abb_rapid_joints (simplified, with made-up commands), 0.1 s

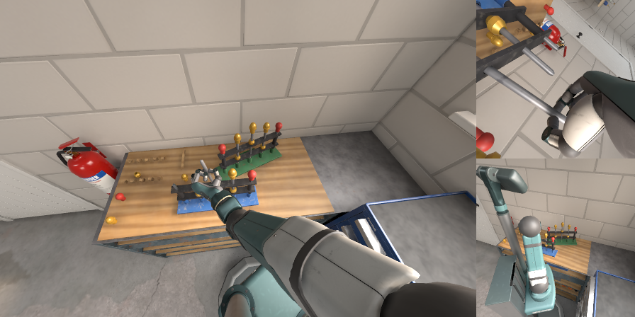R joints -92 12 140 -56 -89, 74 539 288, 57 81 -10, -82 57 -6, 1, tips 18 35 106, 19 56 108, 7 45 63. Torso joints 651. Base. Head 53 54. Camera -17 232 763, 35 47 -81, 80 -60 0
MoveAbsJ [-92.1,12.4,139.8,-55.6,-89.3], v10, fine, tool0;
g_MoveTo 0.7;
Set_thumb [18.0,34.6,105.7];
Set_index [18.6,56.1,107.6];
Set_middle [6.6,44.6,62.8];
Set_torso [651.0];
Set_base [0.0,0.0,0.0];
Set_head [53.4,54.4];

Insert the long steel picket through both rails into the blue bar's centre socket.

MoveAbsJ [-91.6,12.5,140.6,-58.0,-87.4], v100, fine, tool0;
g_MoveTo 0.0;
Set_thumb [18.5,40.3,102.6];
Set_index [20.4,49.9,103.4];
Set_middle [6.6,44.1,63.0];
